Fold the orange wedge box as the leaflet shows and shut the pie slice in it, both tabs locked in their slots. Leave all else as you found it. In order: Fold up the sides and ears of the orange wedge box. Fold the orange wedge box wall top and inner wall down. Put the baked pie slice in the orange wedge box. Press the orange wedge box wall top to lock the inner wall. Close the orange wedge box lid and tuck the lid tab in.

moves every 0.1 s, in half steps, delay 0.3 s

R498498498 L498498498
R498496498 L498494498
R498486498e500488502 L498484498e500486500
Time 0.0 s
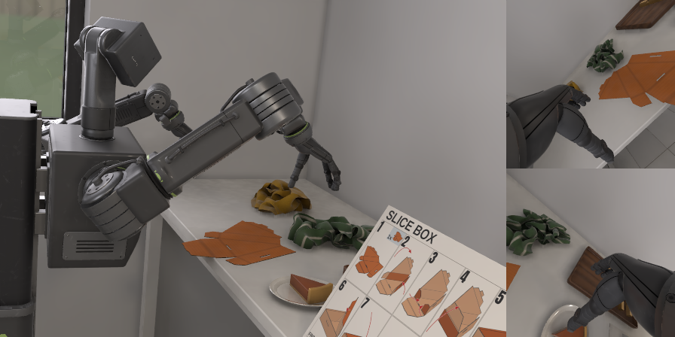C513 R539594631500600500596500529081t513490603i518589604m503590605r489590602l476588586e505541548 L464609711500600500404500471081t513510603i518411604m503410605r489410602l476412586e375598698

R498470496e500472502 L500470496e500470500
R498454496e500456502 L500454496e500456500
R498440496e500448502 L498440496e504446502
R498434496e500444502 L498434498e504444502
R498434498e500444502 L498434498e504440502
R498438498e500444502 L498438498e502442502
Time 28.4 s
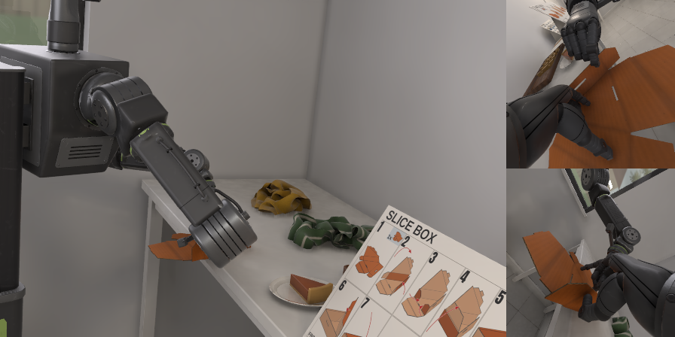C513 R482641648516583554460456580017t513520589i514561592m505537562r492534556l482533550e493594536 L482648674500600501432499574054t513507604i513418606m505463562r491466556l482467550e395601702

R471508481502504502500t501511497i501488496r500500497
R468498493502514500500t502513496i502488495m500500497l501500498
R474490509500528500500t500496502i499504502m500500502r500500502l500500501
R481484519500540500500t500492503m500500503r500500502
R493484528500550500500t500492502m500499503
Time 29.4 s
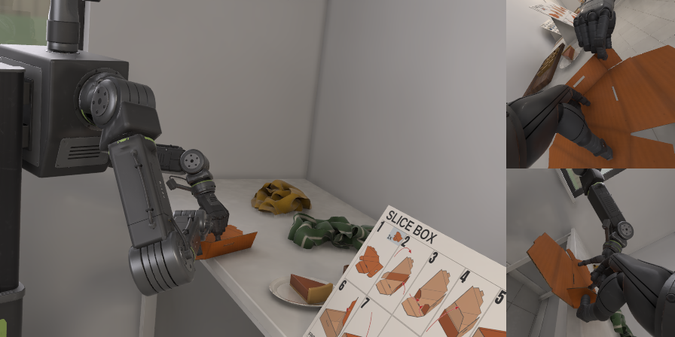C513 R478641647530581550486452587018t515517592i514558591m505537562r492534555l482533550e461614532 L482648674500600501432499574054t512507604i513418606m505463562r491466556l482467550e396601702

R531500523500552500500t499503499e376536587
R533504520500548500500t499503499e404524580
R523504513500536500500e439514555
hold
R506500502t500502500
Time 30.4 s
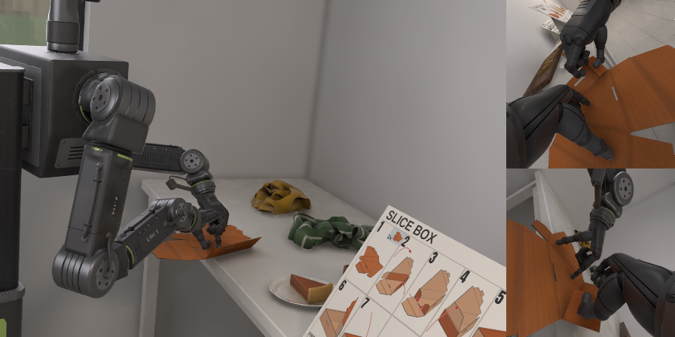C513 R486641653548582531526453584014t514521590i514558591m505537562r492534555l482533550e431625551 L482648674500600501432499574054t512507604i513417606m505463562r491466556l482467550e396601702

R502500500 Li501511502
R504500500t500499500
hold
Lt501500500
Rt499500501
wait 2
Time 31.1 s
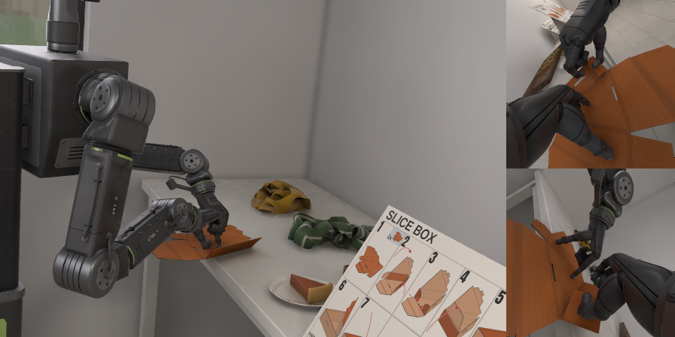C513 R486641653548582531526453584014t514521590i514558591m505537562r492534555l482533550e431625551 L482648674500600501432499574054t512507604i513417606m505463562r491466556l482467550e396601702

Rt500499500
hold
R494500496500492498500
R487500487500478498500
R479500481500464500500 Lt500499500
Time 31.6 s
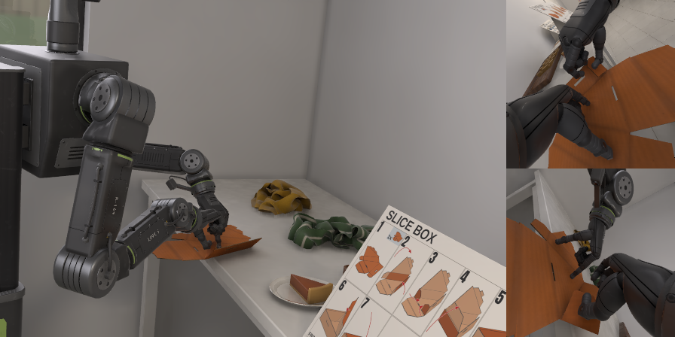C513 R486641653548582531526453584014t514521591i514558591m505537562r492534555l482533550e431625551 L482648674500600501432499574054t513507604i513417606m505463562r491466556l482467550e396601702

R475500477500456500500 Li502511502
R475496477498454502500 L496508500
R479492477498454504500 L496498500
R485482479492456508500t500499500i499501500 L496484502
R491466482485460513500 L494466506t500501500
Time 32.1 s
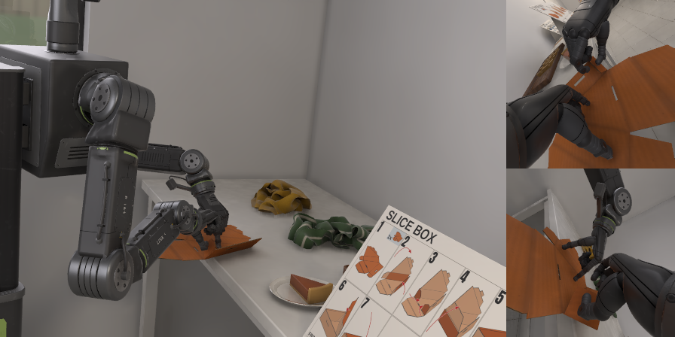C513 R483641651544581538512453587015t514520591i514558591m505537562r492534555l482533550e442623542 L482648674500600501432499574054t513507604i513417606m505463562r491466556l482467550e396601702

R497454482477464517500t500498500i500502500 L490456510500502496500t500496501i500501500
R501448484473464519500t500499500 L483454513495504486500t500498500i499492498
R508452490469466517500t500498500i500503500 L477460515491506478500t500496499i498494497
R518462497467468515500t500498500 L473466519489506473500t500495501i499500500r500500499
R528472507465470512500t500496500i500504500 L471470523487506473500t500482501i500516500m500500498r500500498l500500498
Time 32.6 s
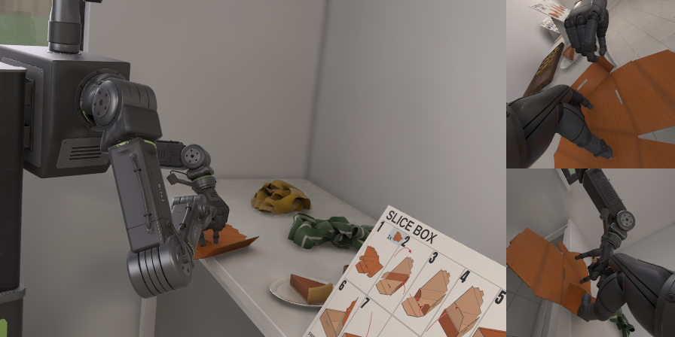C513 R480635647524587542486460591017t514519591i514560591m505537562r492534555l482533550e475609533 L481643675499600502433498574048t513505605i514425607m505463562r491466556l482467550e394599704

R537482516463472510500 L467476523485506473500t500499498i500502495m500501500r501500500l501500500
R543490522462472508500t499496500i499504500 L467482523485506473500t500501493i500498493m500500501r500500501
R549494528462472506500 L469490521487506471500t500505493i500494493m500500501r500500501l500500501
R551496530462472506500t499497500i499503500 L471498521487508473500t500500493i500500493
R551498532464472506500 L473506521487508475500t500495494i500503495
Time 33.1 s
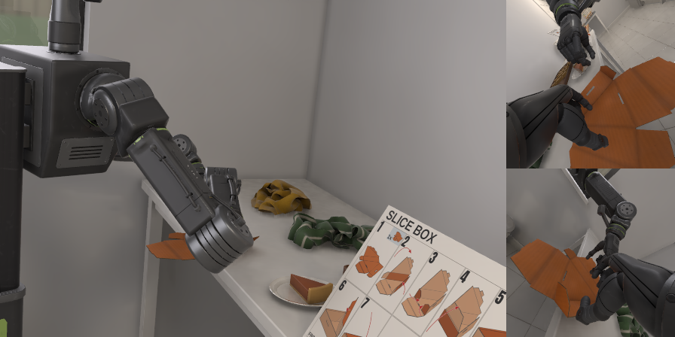C513 R485630647509597524469480593023t514515591i514564591m505537562r492534555l482533550e495598543 L477636679517598493437516576036t513495604i513429603m505464562r492466555l482467550e381600707

R541498526470478507500t500498500e534480584 L473514521485510475500t500488498i500510499m500500498r500500499l500500499
R525496515480486503500 L473520519485510475500t500498497i500501498m499500500r500499500l501500500
R510496506 L473524519487510475500t500498496i500502496m500500501r500499500
R500498500498498500500 L473528517487510477500m500500501r500500501
R498498498 L473530517487510477500t500499497i500503498
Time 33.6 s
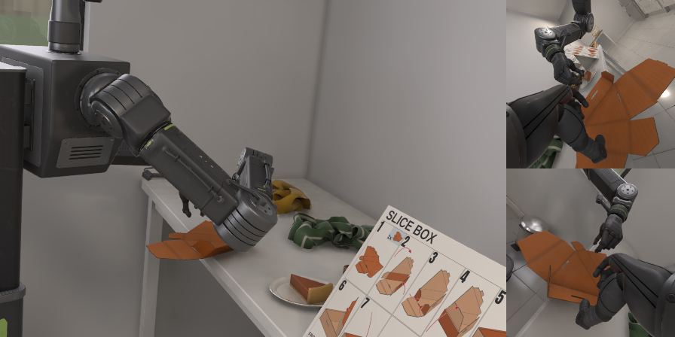C513 R495630652502600499453501588029t513511591i513568591m505537562r492534555l482533550e503594560 L472636683535592482446535577030t513490595i513432596m505463562r492466555l482467550e372603705

L475530517487512477500t500497498i500503499
L479524515489510479500t500497499i500504500
Lt500494499i501505499m500500499r500500499l500500499
Lt501488498i502511497m500500497r500500497l500500498
Lt500499500i500501500m501500500r500500499l499500500
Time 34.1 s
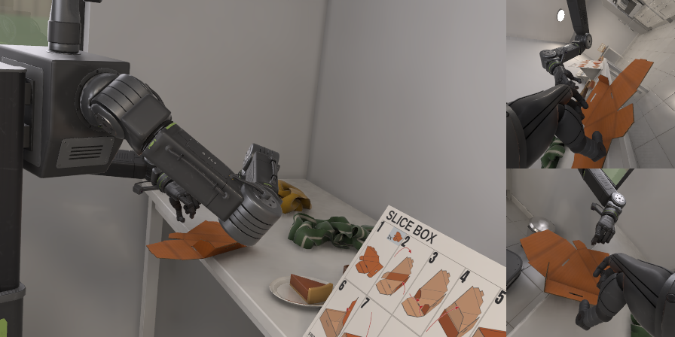C513 R495629652502600497451503587029t513510591i513568591m505537562r492534555l482533550e504594561 L467642686547583471460550576027t513488590i513434591m505463563r492466556l483467550e368608701

Li499497501m500500501r500500501l500500501
Lt500505501
hold
hold
L498500498
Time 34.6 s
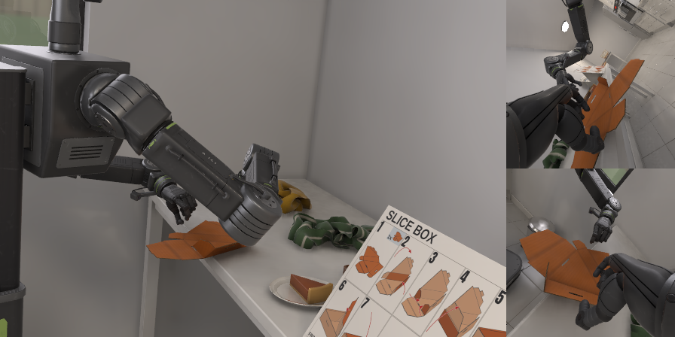C513 R495629652502600497451503587029t513510591i513568591m505537562r492534555l482533550e504594561 L466643687550580468463553576021t513484590i514438591m505464562r492466555l482467550e368609700

R496498498
hold
L500500498
R498500498
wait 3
Rt501499503i500503504m500500503r500500501
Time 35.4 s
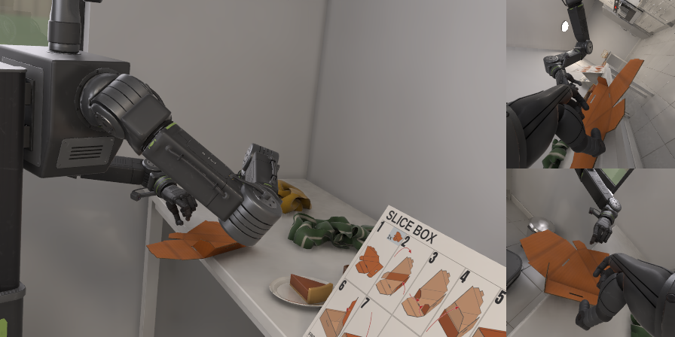C513 R495629652502600497451503587029t513510591i513568591m505537562r492534555l482533550e503594561 L466643687550580468463553576023t514485590i513437591m505463562r492466556l482467550e368609700

Rt502494509i501510511m499502517r500498510l501498505
Rt501487512i502516512m498519535r499507531l501500521
Rt500482509i504514508m498546537r497537544l498520538
Rt501486504i504510502m499545523r498552534l493549532
Rt499493500m500530507r499543514l494552513
Rt498498500m500515500r500524500l497532498
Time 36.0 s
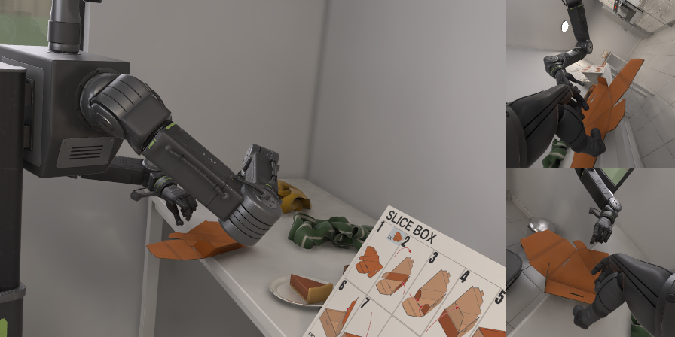C513 R495629652502600497451503587061t514497603i515585604m503555599r491542589l483534574e503594561 L466643687550580468463553576023t514485590i513437591m505463562r492466556l482467550e368609700

Rt498499500r500511498l500512496
Rr500506499l500504498
R498502498t500501500m500501500r500501500l500502499
R496524502500498500500t500507502i500496501m500497500
R496550506500496500500t500502501i500497501m500497500r500497500l500501500
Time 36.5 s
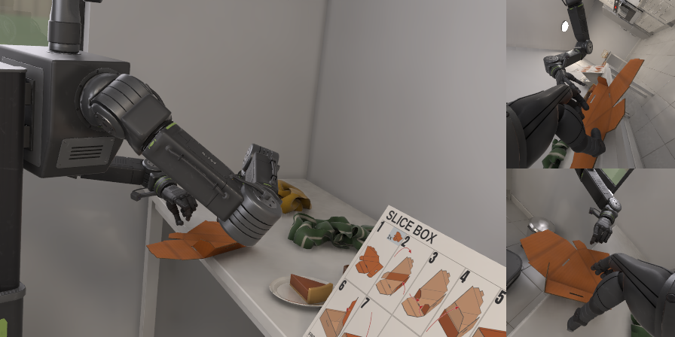C513 R495629652502600497451503587081t513490603i517589604m503589605r489589602l477586587e503594561 L466643687550580468463553576023t514485590i513437591m505463562r492466556l482467550e368609700

R494568508500494500500
R494572508500494500500t500499500i500499500m500498500r500498500l500499501 L498502500
R494562506m500499500 L492518498500496500500e496500498
R496548504 L488536493500492500500e490506492
R496538500500498498500 L491544488
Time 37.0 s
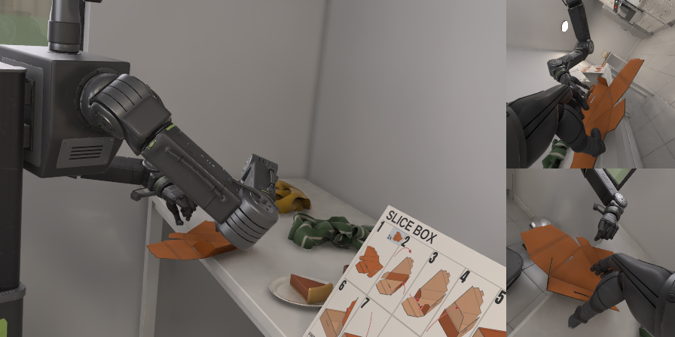C513 R494639653501600497449503586081t513493604i517586605m503586605r490586602l477586587e501597562 L466644687550580468463553576023t514485590i513437591m505463562r492466556l482467550e368609700

R498532498 L499540482500494500500
R498528498 L509528474
R500526498 L517518469
R500522498 L519508469504502500500t500499500
L515500473510504498500t500498500i500503500
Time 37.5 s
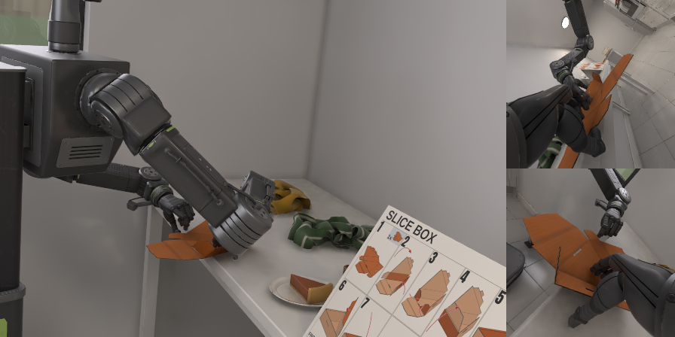C513 R494647654502600497448503585080t513493604i517585605m503586605r490586602l477584588e499600563 L466651685551580470460553574023t514485590i513437591m505463562r492466556l482467550e367611698

L509494484520510495500
L502492494530516491500t501491498i502509497m500500498r500500498l500500498
Rm499500503 L496488500538518490500t500501500i500503500m500500501r499500500l500501500
L496484498539516488500t501492498i501506498m500500499r500500499l500500499
Ri500501500 L498474492535508486500t501485495i502511495m500500498r500500498l500499498
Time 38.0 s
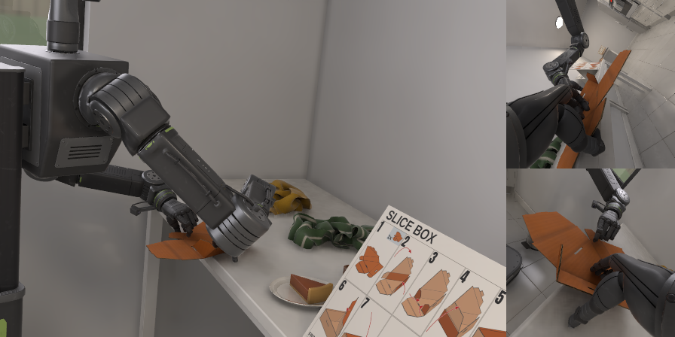C513 R494648654501600500448501585080t513493604i517585605m504585603r490586602l477584588e499601563 L468651680552582475464547581018t514483590i514441591m505463562r492466555l482467550e369611697

Rm499501503 L499466486529502483500t501481493i503515492l501500498
L501460478521496483500t500501501i499494503m500500502r500500501l500500501
Rm498502503 L501462470515496487500t500507503m500500502
Rm498502503 L504468462511496488500t500510503m500500502
Rm498502503 L504474458508498492500t499504501r500500501
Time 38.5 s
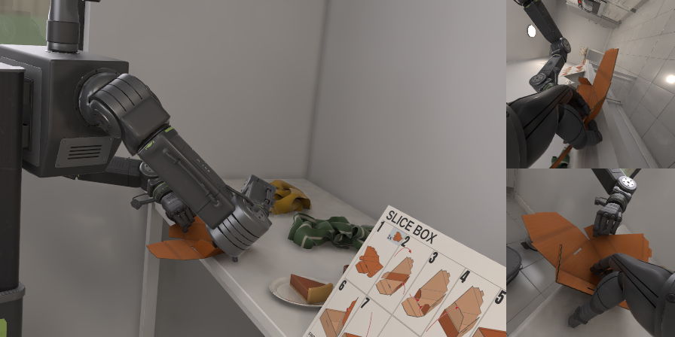C513 R494648655501600500447500585080t513493604i517586605m504584604r490586602l477584588e499601563 L468647679559580492473529592001t514472588i516453586m505464560r492466553l482467548e365609700

Rm498502503 L502484456t498501500
L502490460500500498500t498499499
L501496486494500504500t498497498
Rm498503502 L497500516488500509500t498496498
L492508538479500515500t499495497
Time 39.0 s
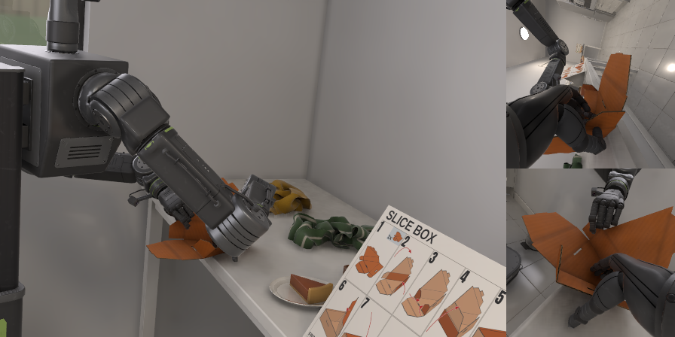C513 R494648654501600501447500585080t513493604i517586605m504585605r490586602l477584588e499600563 L469642671563577497473526593019t515484592i514442591m505464562r492466555l482467550e363609699

Rm498503502 L488516546471500517500
Rm498503502 L480518535467500517500t501496498
L473516521467498515500
L474508503471490513500
Rm498503501 L478500489478480509500t501499500e466498496
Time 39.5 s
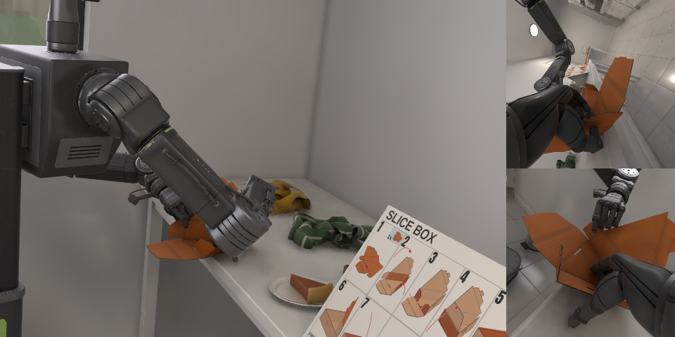C513 R494647654501600501447500585080t513493604i517586605m504585606r490586602l477584588e499600563 L467644676556581485470537588015t513480589i514442591m505464562r492466555l482467550e364609700

L491490478486468505500
Rm498504501 L503484472494460504500t502500501
L517482475498454502500
L525482477500452500500t501500501
Rm497504501 L531484481500450498500
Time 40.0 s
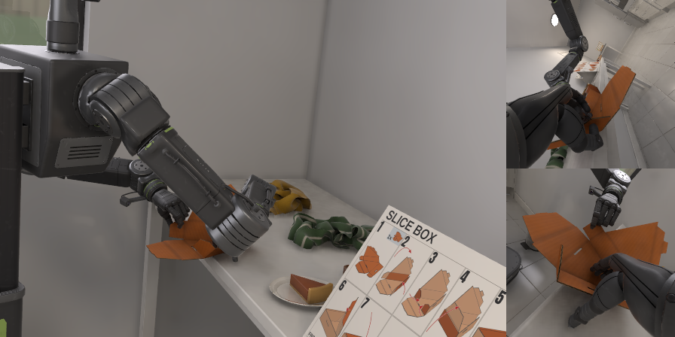C513 R494648654501600501447500585080t513493604i517586605m504585605r490586602l477584588e499601563 L463644674554582482455546576013t514479590i514442591m505464562r492466555l482467550e358608699

L535486486500450496500e494538450
L538488494500450496500e502560418
L540494502500450498500
L540500512500448498500
Rm498503502 L535504518500450500500
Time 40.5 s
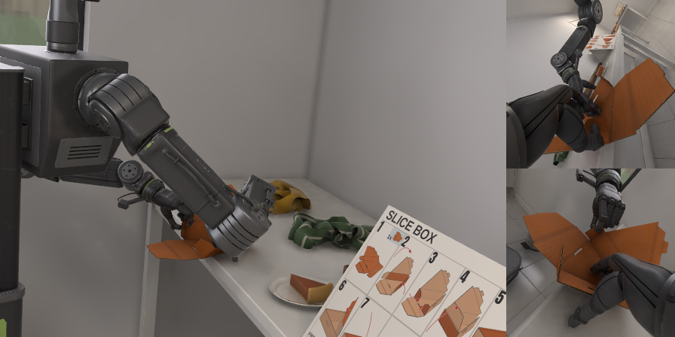C513 R494648654501600501447500585081t513493604i517586605m503586605r490586602l477584588e499601563 L469641671557582501432547557014t515479591i514442591m505464562r492466555l482467550e356613692

L525506517500462500500
Lt499500500
hold
hold
Rm499502502
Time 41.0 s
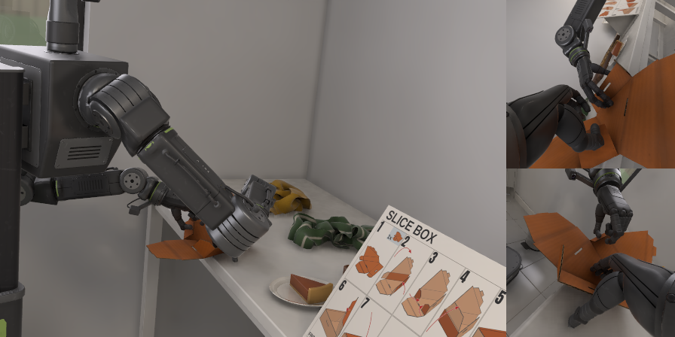C513 R494648654501600501447500585081t513493604i517586605m503586605r490586602l477584588e499601563 L475641673555582517419547535014t515479591i514442591m505464562r492466555l482467550e360624673

hold
Lt500501500
hold
L502502504
L502502506
hold
L500502504
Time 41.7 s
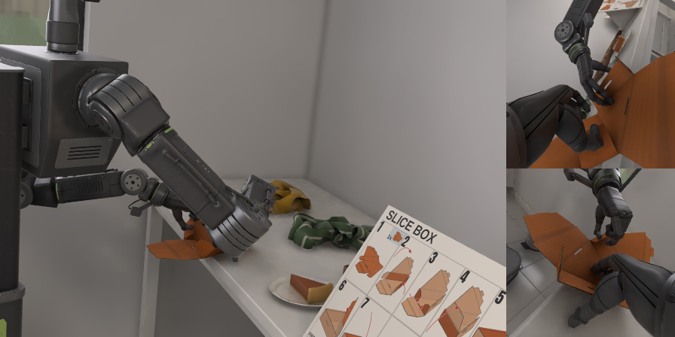C513 R494648654501600501447500585081t513493604i517586605m503586605r490586602l477584588e499601563 L475641673555582518419547534014t514479590i514442591m505464562r492466555l482467550e360624671

hold
hold
L490500500500516500500
L478500499500532500500
R498518500 L468498501500544500500
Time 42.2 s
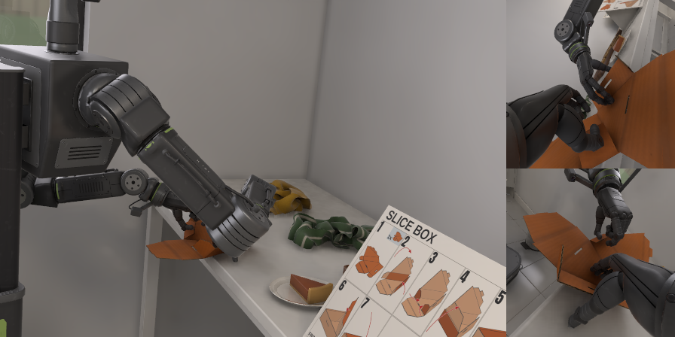C513 R494648654501600501447500585081t513493604i517586605m503586605r490586602l477584588e499601563 L476641674555582518418547534014t514479590i514442591m505464562r492466555l482467550e360624672

L462498502498548500500t500501500
R498508500 L462494504496538500500e481430603
R498498498 L464490502490522500500t500501500i500499500e477448565
R498490498 L466480498484500499500
R498482498r500501500l500502499 L466470492478480499500t500501500i500498500
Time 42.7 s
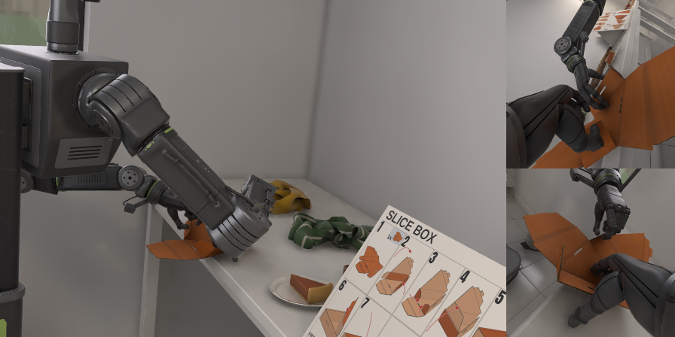C513 R494648654501600501448500585080t513493604i517586605m503586605r490586602l477584588e499601563 L471640672558582505429547552015t514480590i514442591m505464562r492466555l482467550e356613693

R504478504496496500500m499502500 L466462488474468499500
R514478511500492500500t500498500i500501500m501501499r500502500l500502499 L467462482472462497500t499503500i499497500
R527482523502488500500m501500499 L469470475472460495500
R537488532502486500500i500501500m501499499 L472482465472458491500t500503500
R529492527502488500500 L470494449475458487500t500502500i500498500
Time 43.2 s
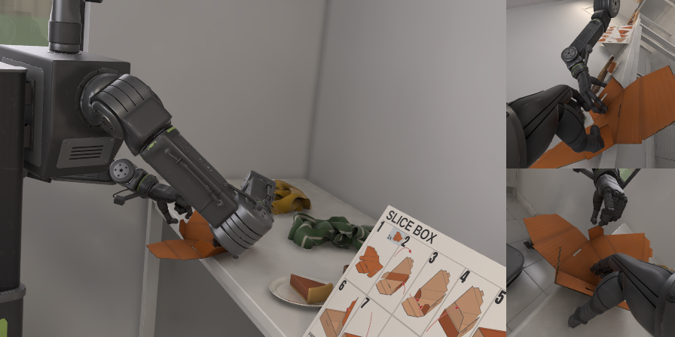C513 R494645655502600498447503585081t513493604i517586605m502588607r490587602l477586587e500599564 L464635672558581498427554541017t514481590i514440591m505464562r492466555l482467550e347613688

L469502433475458485500t500503500i500497500
R504496504 L466508414475460483500t500503500i500497500
R500498498500500500500 L466510402475460483500
L467512396477460483500t499503500i499497500
L468512402479462483500
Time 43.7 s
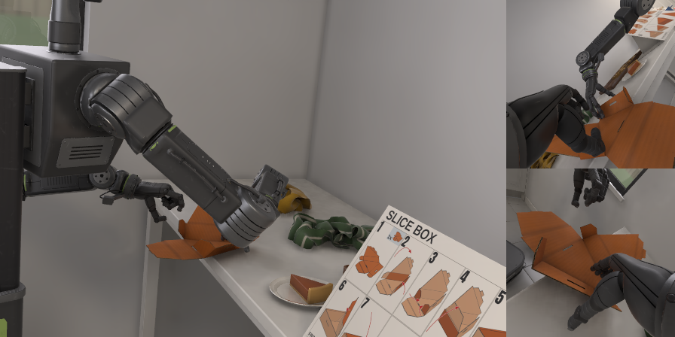C513 R500643659501600499440502580081t513491604i518587605m503587606r490588602l477586587e501598570 L458632662565576499424565508024t513486590i514436591m505464562r492466555l482467550e338620655

L477508431485472487500t500502500
Lt500501500i500499500
hold
hold
hold
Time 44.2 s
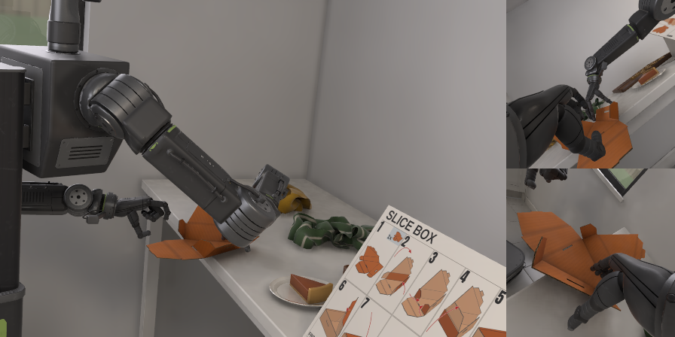C513 R500643659501600499440502580081t513491604i518587605m503587606r490588602l477586587e501598571 L453634644572569506433572480029t513489591i513432591m505464562r492466555l482467550e333613624

hold
L496500498
hold
Lt501501503i500497504m500500504r500500501
Lt503507509i501491511m499499517r500502510l501502505
